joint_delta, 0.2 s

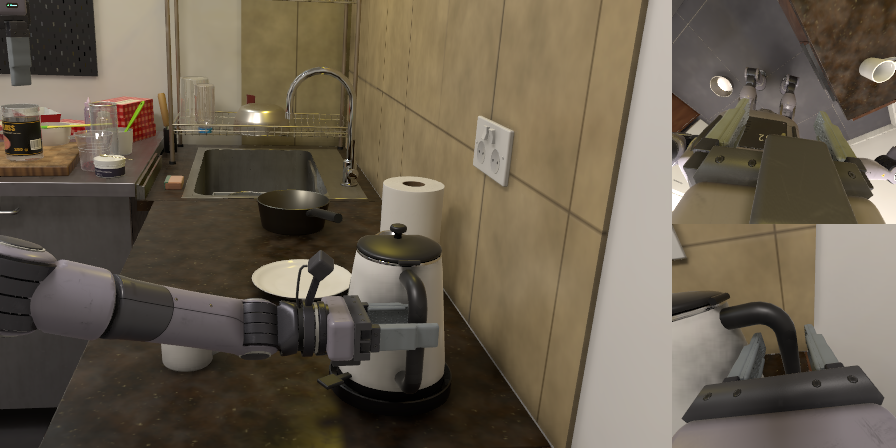R joints 79 90 -102 76 -29 -37 -53, 470 -784 153, 71 -70 0, -70 -71 7, 56. L joints 135 -11 -81 51 -52 115 -106, 335 -66 404, 0 0 -100, 0 -100 0, 94. Torso joints 291. Camera -211 -1156 528, 76 57 -31, 61 -79 4

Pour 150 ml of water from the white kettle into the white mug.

R498473504450495522513500
